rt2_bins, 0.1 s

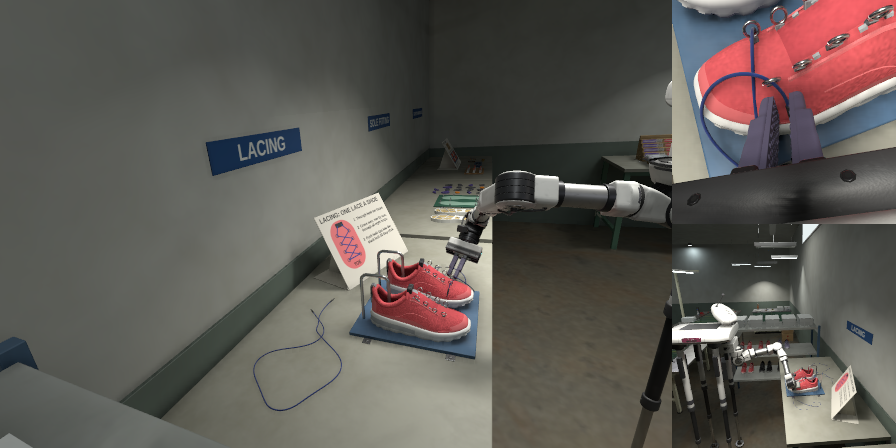R 745 -65 83, 29 72 -63, 96 -21 20, 11. Base. Camera 659 1025 639, 40 -86 -32, -92 -39 -9

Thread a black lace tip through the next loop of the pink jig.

0 129 129 126 131 129 129 230 128 128 128
